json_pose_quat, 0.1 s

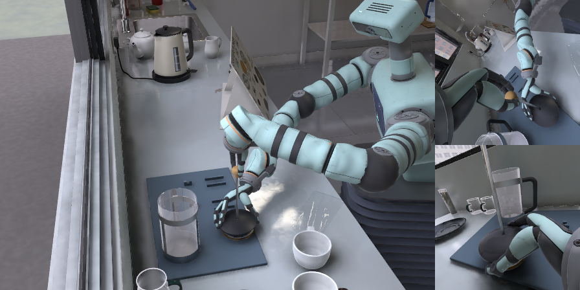R 537 346 40, -18 81 -55, 96 27 8, 81, tips 13 -13 101, 18 88 105, 4 90 105. L 535 343 214, 0 0 -100, -27 96 0, 20, tips 15 -23 105, 20 -54 105, 5 -56 105. Base. Camera 460 1330 889, 11 -85 -52, -99 -11 -2
{"right": {"position": [0.537, 0.346, 0.040], "rotation": [0.355, -0.516, -0.715, -0.312], "gripper": 0.081, "thumb": [0.013, -0.013, 0.101], "index": [0.018, 0.088, 0.105], "middle": [0.004, 0.090, 0.105]}, "left": {"position": [0.535, 0.343, 0.214], "rotation": [0.000, -0.135, 0.991, -0.002], "gripper": 0.020, "thumb": [0.015, -0.023, 0.105], "index": [0.020, -0.054, 0.105], "middle": [0.005, -0.056, 0.105]}, "base": [0.000, 0.000, 0.000]}

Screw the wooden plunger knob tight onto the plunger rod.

{"right": {"position": [0.536, 0.346, 0.039], "rotation": [0.356, -0.516, -0.715, -0.310], "gripper": 0.075, "thumb": [0.012, -0.010, 0.102], "index": [0.016, 0.084, 0.105], "middle": [0.005, 0.085, 0.106]}, "left": {"position": [0.536, 0.343, 0.213], "rotation": [-0.002, -0.143, 0.990, 0.002], "gripper": 0.022, "thumb": [0.015, -0.023, 0.104], "index": [0.020, -0.056, 0.105], "middle": [0.005, -0.058, 0.105]}, "base": [0.000, 0.000, 0.001]}
